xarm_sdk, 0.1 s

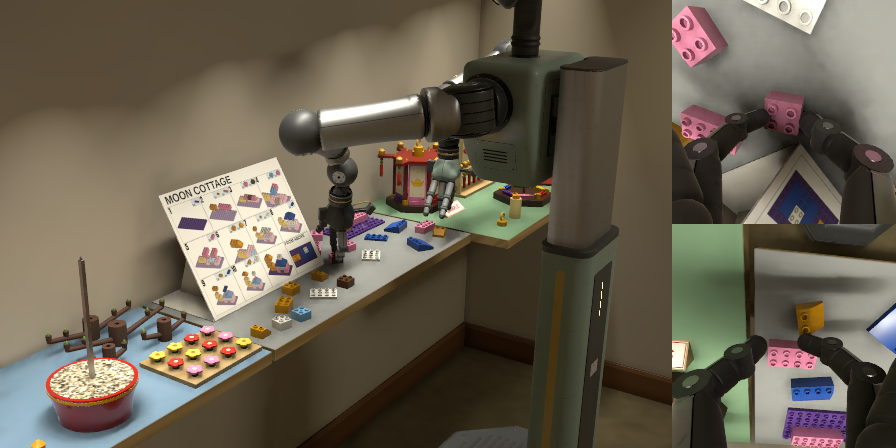R 357 -231 855, 1 -1 -100, -17 98 -1, 25, tips 0 -23 144, 23 102 130, 0 19 145, -23 101 130. L 473 140 810, 16 -14 -98, -75 62 -21, 24, tips 0 22 145, 23 -100 132, 0 -20 146, -23 -101 131. Base. Camera -749 1889 1603, 54 -78 -32, -82 -57 0
right.set_servo_cartesian([357.0, -230.5, 855.5, -179.6, 0.3, -170.1])
right.set_gripper_position(167)
right.move_thumb(0.0, -23.4, 143.7)
right.move_index(23.0, 101.7, 130.1)
right.move_middle(0.0, 19.0, 145.2)
right.move_ring(-23.0, 100.9, 130.3)
left.set_servo_cartesian([472.8, 139.8, 809.7, -167.8, 0.0, -129.6])
left.set_gripper_position(162)
left.move_thumb(0.0, 22.0, 144.7)
left.move_index(23.0, -99.6, 131.9)
left.move_middle(0.0, -19.7, 146.3)
left.move_ring(-23.0, -100.7, 131.0)
base.move(0.0, 0.0, 0.0)

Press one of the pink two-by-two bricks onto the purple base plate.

right.set_servo_cartesian([357.2, -230.6, 855.3, -179.6, 0.3, -170.1])
right.set_gripper_position(211)
right.move_thumb(0.0, -25.5, 145.2)
right.move_index(23.0, 103.3, 129.3)
right.move_middle(0.0, 23.9, 146.5)
right.move_ring(-23.0, 102.3, 128.4)
left.set_servo_cartesian([472.6, 139.9, 808.6, -167.9, -0.1, -129.6])
left.set_gripper_position(45)
left.move_thumb(0.0, 15.6, 143.2)
left.move_index(23.0, -99.6, 130.9)
left.move_middle(0.0, -10.3, 144.1)
left.move_ring(-23.0, -99.7, 132.0)
